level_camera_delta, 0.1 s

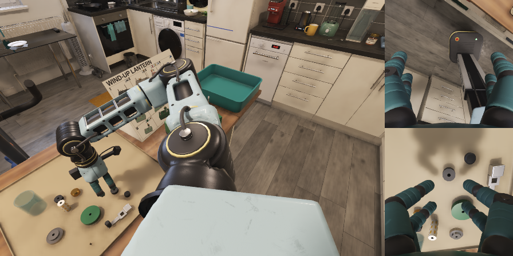R -291 548 301, 1 100 0, 65 -1 -76, 39, tips 19 -28 130, 19 27 131, -19 28 131, -19 -27 131. L -301 282 -275, 0 100 0, 12 0 99, 112, tips 19 66 131, 19 -66 131, -19 -66 131, -19 66 131. Base. Head -83 44. Camera 626, 0 69 72, 100 0 0

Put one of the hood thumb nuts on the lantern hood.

R497533496500496501500i500500500m500500500r500500500 L500500500 B500500500 E501500
